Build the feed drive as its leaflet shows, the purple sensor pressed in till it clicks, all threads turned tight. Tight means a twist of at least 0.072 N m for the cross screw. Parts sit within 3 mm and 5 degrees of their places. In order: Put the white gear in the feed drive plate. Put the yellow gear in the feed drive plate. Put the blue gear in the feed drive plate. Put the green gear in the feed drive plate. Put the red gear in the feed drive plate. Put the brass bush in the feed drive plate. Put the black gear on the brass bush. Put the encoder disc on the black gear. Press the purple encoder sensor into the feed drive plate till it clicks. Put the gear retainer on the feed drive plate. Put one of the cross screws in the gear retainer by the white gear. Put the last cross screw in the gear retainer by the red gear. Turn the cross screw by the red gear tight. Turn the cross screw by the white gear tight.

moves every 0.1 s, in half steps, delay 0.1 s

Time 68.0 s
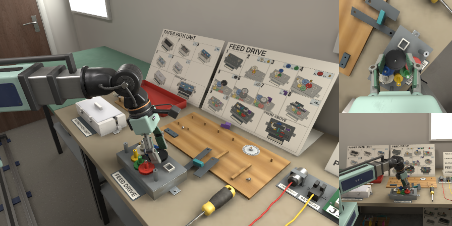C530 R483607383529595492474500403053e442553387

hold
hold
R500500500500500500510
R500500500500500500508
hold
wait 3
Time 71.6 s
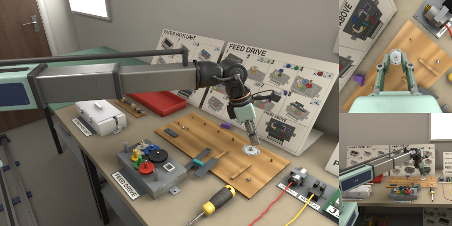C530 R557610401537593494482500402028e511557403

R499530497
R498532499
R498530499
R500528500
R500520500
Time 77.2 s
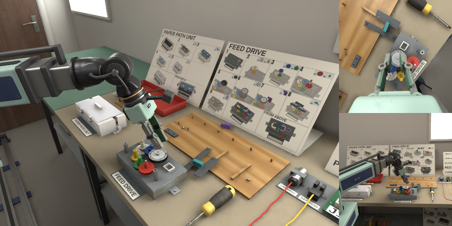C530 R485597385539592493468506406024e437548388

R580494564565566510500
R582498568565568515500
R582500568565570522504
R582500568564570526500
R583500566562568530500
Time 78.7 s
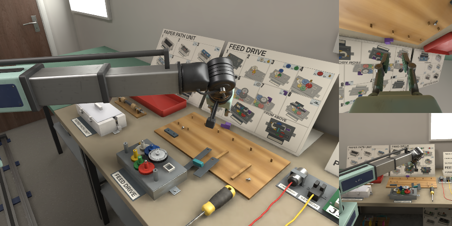C530 R534598424515577562408489537034e500553388

R537546527
R535550526
R534548525
R529544522
R519530515
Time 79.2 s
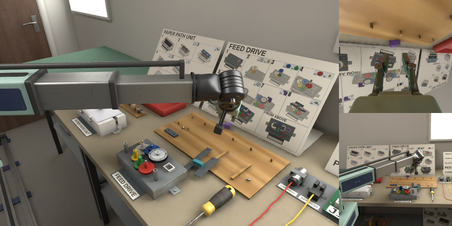C530 R542607430515576563409487538034e508562393

hold
hold
hold
R497500493
R495500489
R495500489
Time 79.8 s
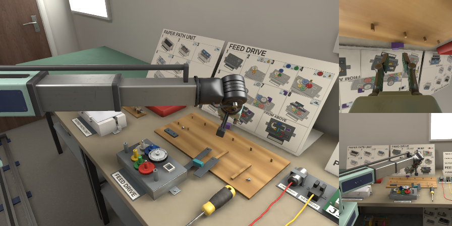C530 R544610431515576563409487538034e510566394

hold
hold
hold
R503510507
R503518514
R505526521
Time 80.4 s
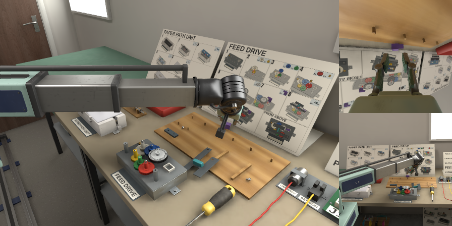C530 R543611430515576563409487538034e510566393

R504528522
R505528521
R505524521
R504516515
hold
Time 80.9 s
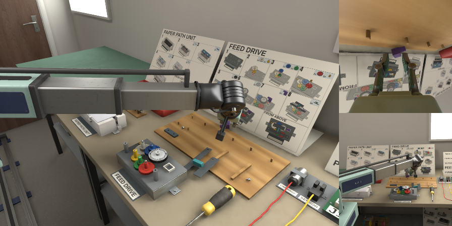C530 R545616435515576563409487538034e511571397

hold
R500500500500500500473
hold
hold
hold
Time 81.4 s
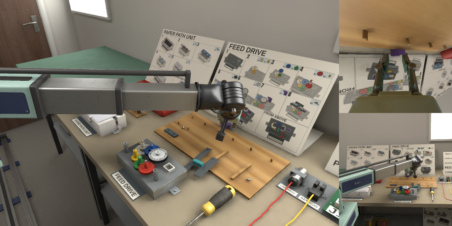C530 R545617436515576563409487538033e511572398

hold
hold
hold
hold
R498478496
R495456489497500501500
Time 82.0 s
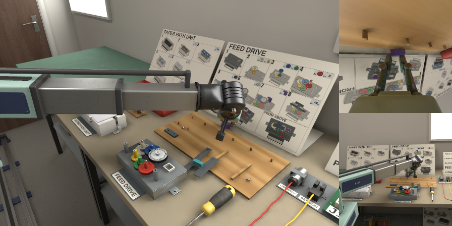C530 R545617436515576563409487538019e511572398

R490444479482498505500
R486454471462498510500
R486474471438494516500
R488488475422492522500
R492496480411492524500
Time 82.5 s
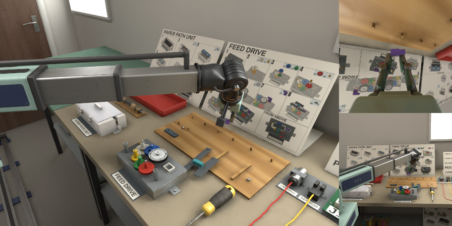C530 R542608431509589544408490539019e512559401

R493500481407492527500
R493500481406492526500
R493498481406490528500
R492498483407490527500
R494500484414492527500
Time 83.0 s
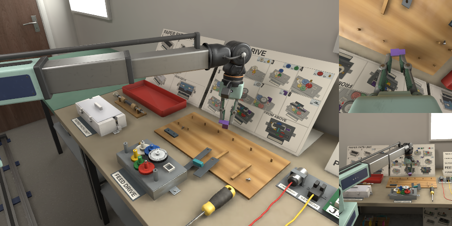C530 R541608427490597480407497537019e521553429

R492512483436494520500
R490528479459496514500
R488542478
R489544481492500502500
R493540486
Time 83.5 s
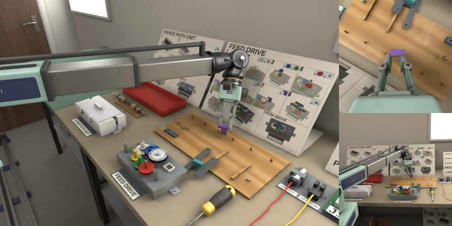C530 R539613422480582447406500534019e526564446

R497530493
R499518497
hold
hold
R502500501500500500500
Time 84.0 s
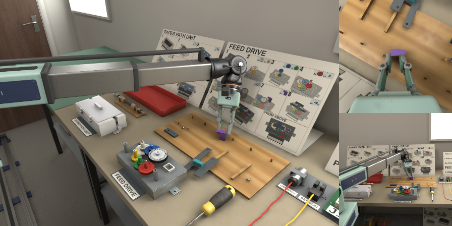C530 R538617421481581445406501534019e525569445

hold
hold
hold
R501502498500500500513
hold
hold
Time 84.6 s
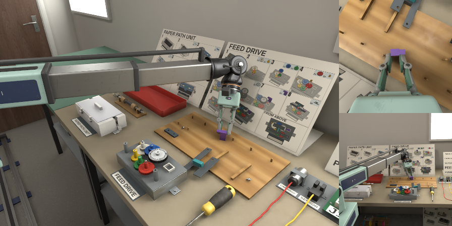C530 R538617421481581445406501534020e525569445

hold
hold
hold
R502484511503500499500
R504468519
R500456514504496501500
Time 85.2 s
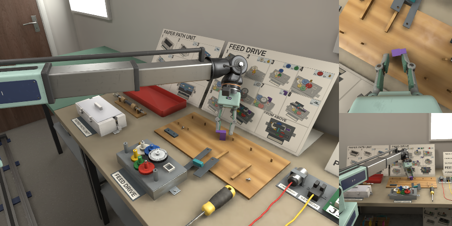C530 R538616422481582446406501535032e526569445

R494456501505488503500
R492468490516466508500
R492482490528440512500
R496494492534422514500
R497496493533412512500
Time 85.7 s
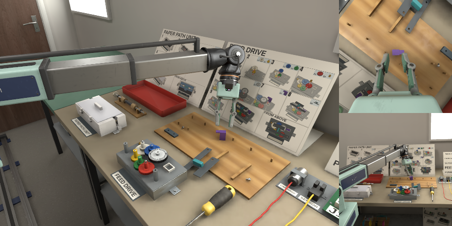C530 R538609422488587452401493513032e522560443

R499498494529408510500
R498498496527406506500
R498498496523406501500
R498498496520406499500
R498498496515404496500
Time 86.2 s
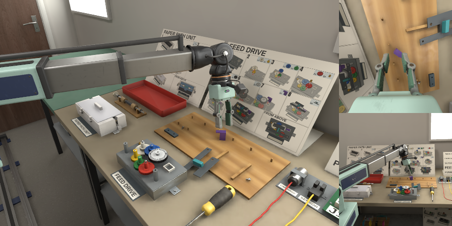C530 R537608421510595470416492447032e509555433

R498498496512404493500
R498498496508406488500
R497496493505412486500
R493498486503434488500
R487498479501460491500
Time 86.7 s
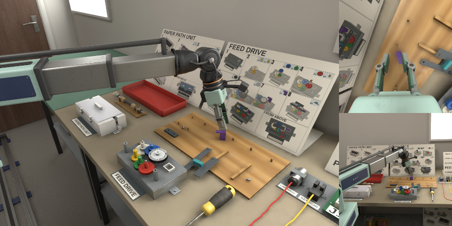C530 R537608420529595490468500405032e496554422

R489498481501482496500
hold
R497500498
hold
hold
R500500500
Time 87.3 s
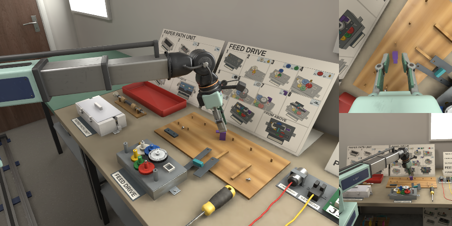C530 R535608417533594494479501402032e491554416

R500502500
R502514501498498499500
R501530503
R501540503
R499542502
R500530500
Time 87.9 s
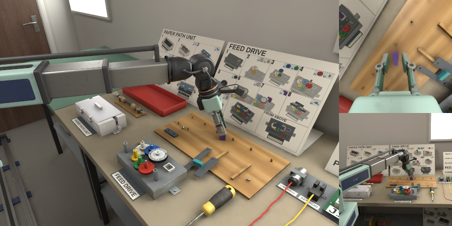C530 R535612418534594494480501402032e491558416

hold
hold
R500500500499498502468
hold
R500500500
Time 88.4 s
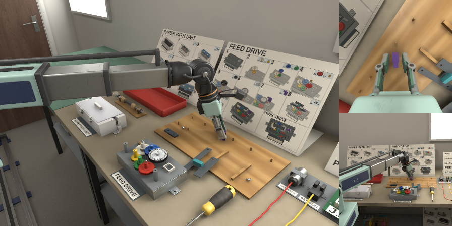C530 R535615418533594494481500402030e491561416

R500500500500500500500
hold
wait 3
R498478499
R498454496
R484428484
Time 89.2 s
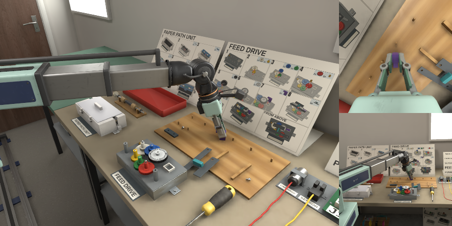C530 R535615418533594494481500402015e492560416

R468418469
R448418453500502500500
R435424442500506500500
R428444432500518500500
R424468430501530503500
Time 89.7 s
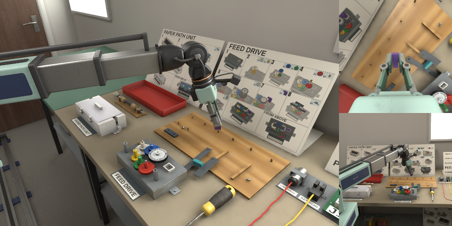C530 R528599411533594493480500402015e484547411

R422486426501540503500
R421496425501544503500
R419500424501546503500
R418502425501546503500
R419500424499544502500
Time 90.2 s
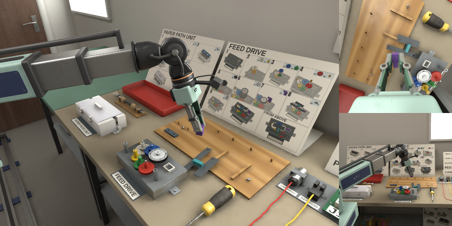C530 R511594395529595486455501411015e470543401

R419500424498544499500
R421500427498544499500
R426504431498542499500
R444514448498532499500
R463524465498520499500
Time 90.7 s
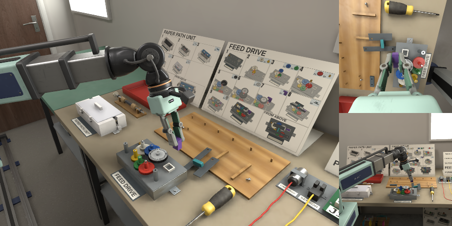C530 R494595380524594477429501430015e456543392

R482536483
R492542494
R498546499
R500542500
R500530500
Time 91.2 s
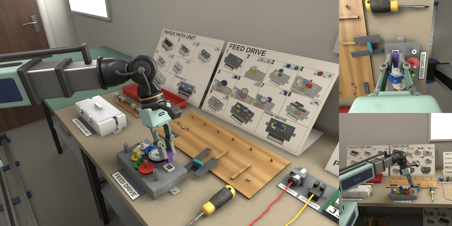C530 R489602375522594475423501436015e452550389

hold
hold
hold
R501504503
R501510503
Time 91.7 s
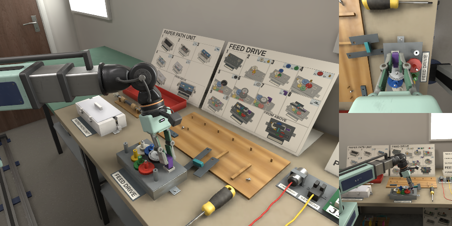C530 R489605375522594475423501436015e452553389

R501512503
R502512501
R500510500
hold
hold
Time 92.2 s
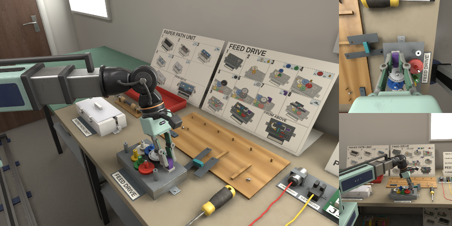C530 R489608376522594474423501436015e452554389

R500506500
R500512500
R500518500
R500524500
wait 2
R500516500
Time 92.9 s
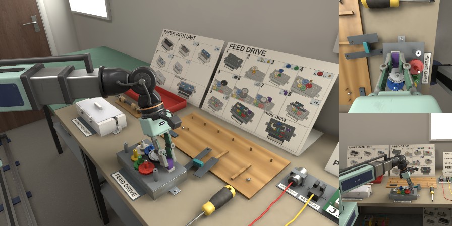C530 R489608376523594474423501436015e452555390

R500510500
R500504500
R499498502
R499496502
hold
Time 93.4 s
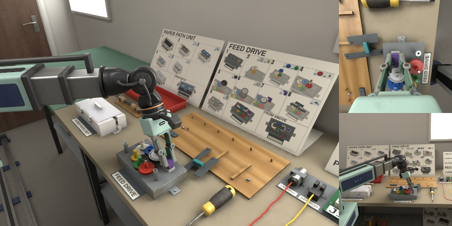C530 R489608376523594474423501436015e452555390

hold
R500500500500500500500
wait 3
R500500500500500500510
R500500500500500500509
hold
hold
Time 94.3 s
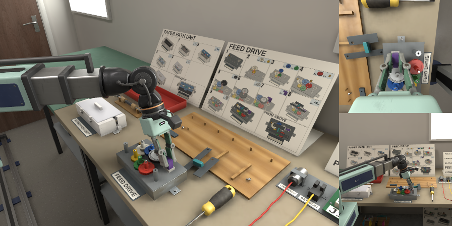C530 R489608376522594474423501436018e452555390

hold
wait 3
R499472502
R501446503502504501503
R510434507509520497500
R520446509517542492508
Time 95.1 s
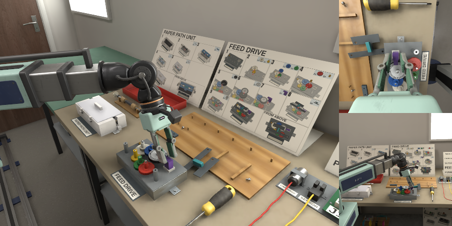C530 R489603376522594474422501437026e452552390

R533468512525562488500
R538484516528578487505
R539494517531584487500
R540500520532588488505
R538500519531588490500
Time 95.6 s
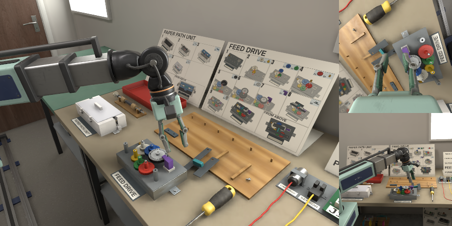C530 R496597379519596482403516483040e459544389

R540502520532590492505
R538504519531590494500
R535506516529590496504
R532510514527582496500
R528516512523572498500
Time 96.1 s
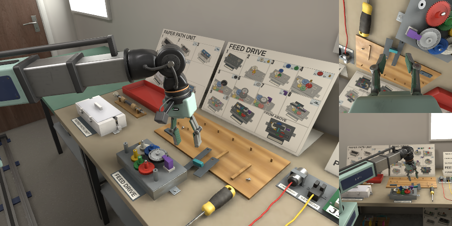C530 R504597383516598492415518549050e469544387

R527530511514548500500
R525544512
R520552509503508499500
R514550507
R508534503
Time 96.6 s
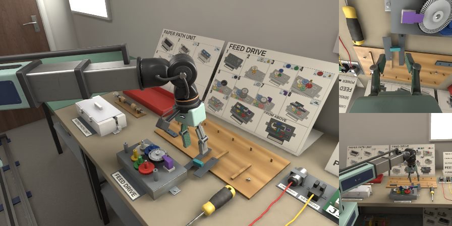C530 R509605385515599496431513571050e476549387

hold
R502506501
hold
hold
hold
R501512496
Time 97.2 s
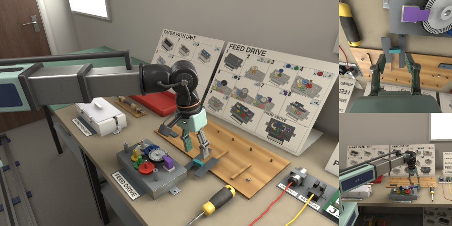C530 R510608385515599496431513571050e477553387

R502526494498500499500
R504536493
R505538496
R506536499
R504532498
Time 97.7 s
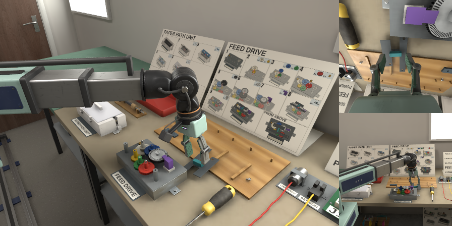C530 R511613384516599496431514571050e477557387

R503522499
hold
hold
R500500500500500500468
R500500500
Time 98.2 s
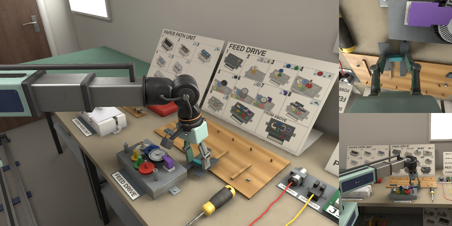C530 R511618384516599496431514571050e477561387

hold
hold
hold
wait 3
R513498513
R526494525
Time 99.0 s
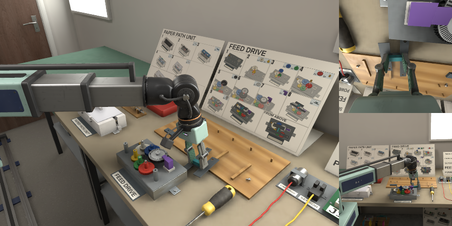C530 R511618384516599496431514571033e477561387

R541492540
R546486546
R538458537
R522426525
R509394508
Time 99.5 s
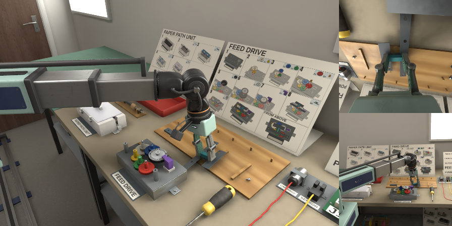C530 R519615391515599495431514571033e485559393

R496384502500496500500
R472406495498474503500
R442438490494448508500
R417470483492424512500
R404490481492412512500
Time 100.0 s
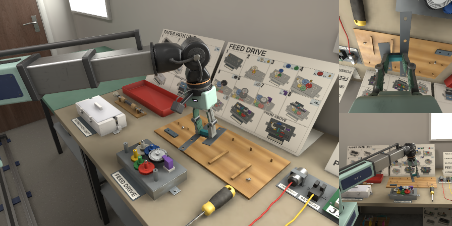C530 R516595392514599496423514562033e483541393

R398496479492408512500
R395500480494408513500
R395500480494406513500
R398500479497406512500
R398500479498406511500
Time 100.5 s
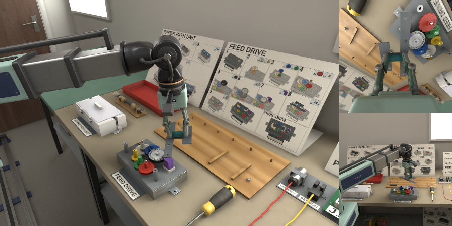C530 R495594388508600498400508501033e466540388

R401502479499408512500
R415506483500420510500
R434514487500438507500
R460524492499462504500
R479532495
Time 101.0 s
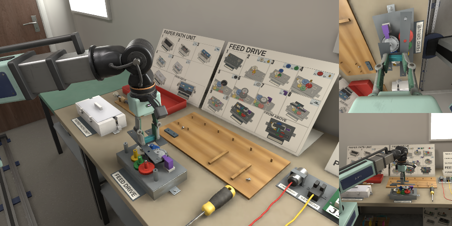C530 R475595384501600500418501443033e450541384

R493526500
hold
R500504500
hold
hold
R500504500
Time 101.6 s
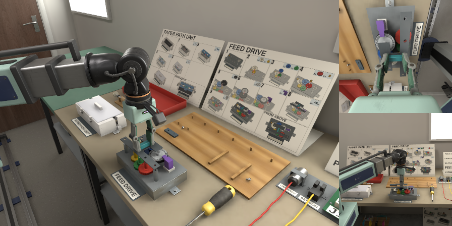C530 R473599384500600500423500437033e448545384

R499510502
R499514502
R500514500
R500512500
R500512500
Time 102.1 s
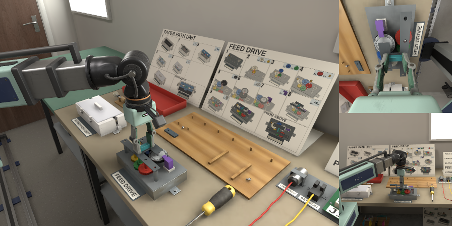C530 R473601384500600500423500437033e448546384

hold
hold
hold
R500500500500500500513
hold
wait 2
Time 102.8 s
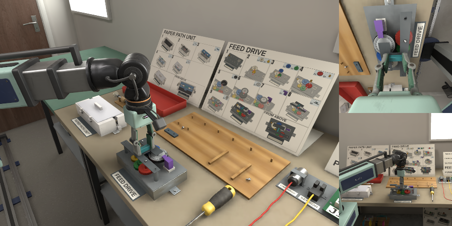C530 R473603384500600500423500437033e448548384

hold
hold
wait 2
R506474499
R518452495500498500494
R554452488500490500500
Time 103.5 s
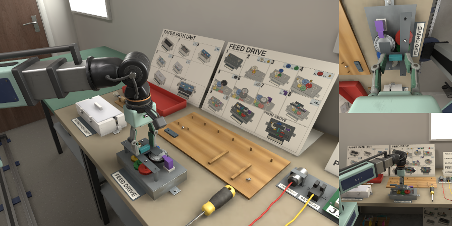C530 R473601384500600500423500437046e448547384

R594472479500482500490
R623492475500476500500
R636500471500474500495
R636504471500474500500
R637504472500474500495
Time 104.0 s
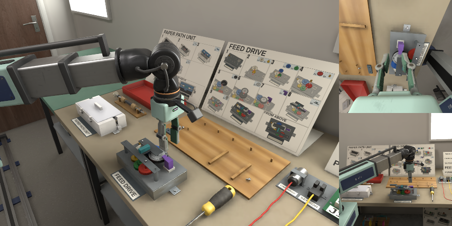C530 R494596379500600500432500426031e466542380

R637504472500474500500
R636504471500474500495
R636506471500474500500
R632510473501474498500
R615516476499478497500
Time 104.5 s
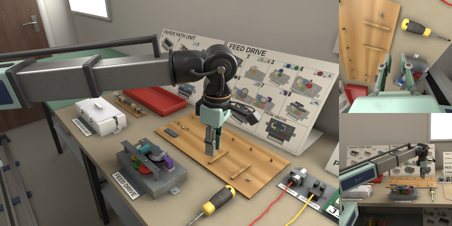C530 R523597373499600500448500415022e496542375

R593526481499484497500
R569536484
R554544488
R547550491
R543552490500500500500
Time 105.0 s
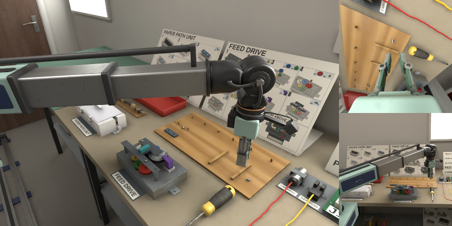C530 R540604369500600500455500410022e515547371

R540550491
R536546493
R525530495
hold
R503504499
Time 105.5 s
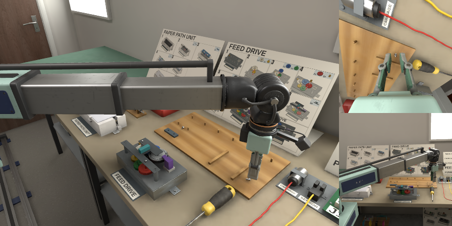C530 R548613367500600500455500410022e523556369

hold
hold
R500514500
R501526498
R501534498
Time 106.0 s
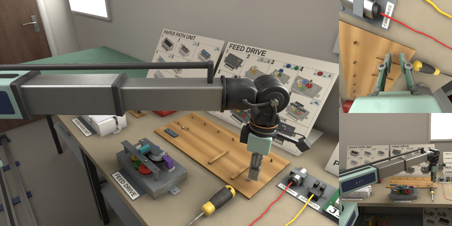C530 R548614367500600500455500410022e523556369

R501534498
R500524500
R500516500
hold
hold
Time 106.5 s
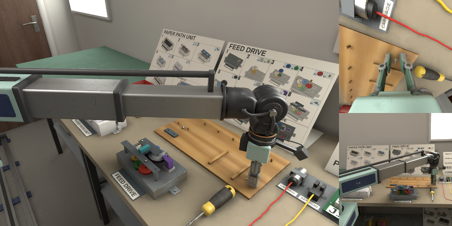C530 R548619367500600500455500410022e523562369

R500502500500500500490
R500502500500500500478
hold
hold
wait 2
R500478500
